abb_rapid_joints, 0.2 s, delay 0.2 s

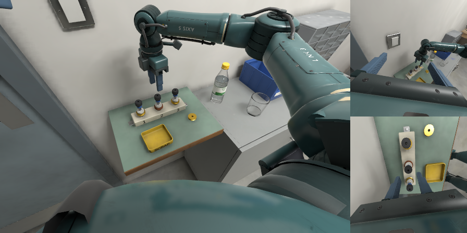R joints 92 34 -91 81 -89 90 129, 542 -183 167, 2 -1 -100, -99 -14 -1, 42. L joints 81 48 -36 127 -104 72 26, 435 91 476, 67 -67 -33, -73 -68 -10, 110. Torso joints 437. Base. Head -27 49. Camera 99 -35 511, 58 -30 -75, -46 -89 0
T_ROB_R: MoveAbsJ [92.4,34.1,-91.4,80.6,-88.9,89.9,128.6], vmax, fine, tool0;
T_ROB_R: g_MoveTo 42.4;
T_ROB_L: MoveAbsJ [80.8,47.6,-35.6,127.2,-103.7,71.5,26.4], vmax, fine, tool0;
T_ROB_L: g_MoveTo 110.0;
Set_torso [436.5];
Set_base [0.0,0.0,0.0];
Set_head [-27.2,48.9];

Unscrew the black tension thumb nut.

T_ROB_R: MoveAbsJ [90.8,34.1,-91.9,80.5,-90.0,88.2,128.3], vmax, fine, tool0;
T_ROB_L: MoveAbsJ [80.8,47.5,-35.6,127.1,-103.7,71.5,26.4], vmax, fine, tool0;
Set_base [-0.3,-0.1,0.0];
